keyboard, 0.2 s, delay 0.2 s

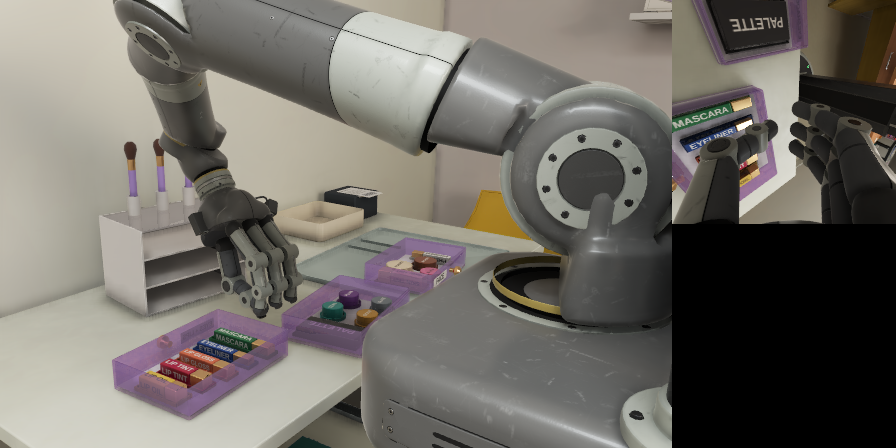R -100 351 857, 44 81 -40, 61 -59 -53, 15, tips 0 -20 176, 30 19 178, 0 18 178, -30 19 178. Base. Camera 460, 0 26 96, 100 -1 0

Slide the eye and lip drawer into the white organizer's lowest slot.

> a44 w13 i1 q3 j2 middle 0 1 1 ring 0 0 1
